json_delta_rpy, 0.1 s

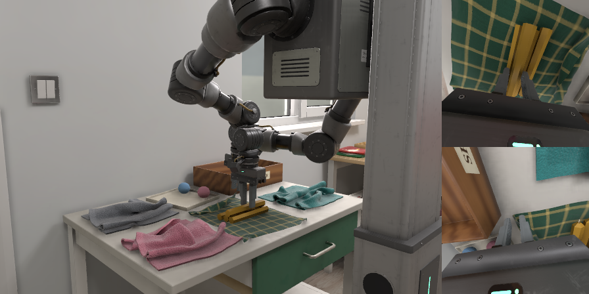R 554 -159 47, 10 0 -99, -99 -2 -10, 18. L 382 -40 48, 0 0 -100, 100 3 0, 26. Base. Camera -420 796 410, 74 -66 -15, -67 -74 0

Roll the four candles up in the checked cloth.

{"right": {"position": {"x": 0.6, "y": -0.5, "z": 4.7}}, "left": {"position": {"x": -0.6, "y": -0.2, "z": 3.9}}}
